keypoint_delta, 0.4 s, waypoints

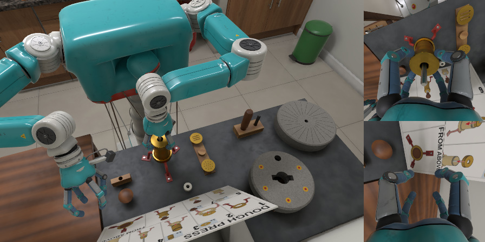R -233 601 180, 26 82 -51, -51 -34 -79, 58, tips 0 -36 123, 36 0 123, 0 36 123, -36 0 123. L -69 610 376, 0 100 0, 70 0 72, 57, tips 0 35 123, 35 0 123, 0 -35 123, -35 0 123. Base. Camera 769, 0 81 59, 100 0 0

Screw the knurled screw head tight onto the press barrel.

R500500500498499496503502503t500500500i500500500m500500500r500500500 L502502500460499528539500471t500503500i504500500m500496500r497500500 B500500500
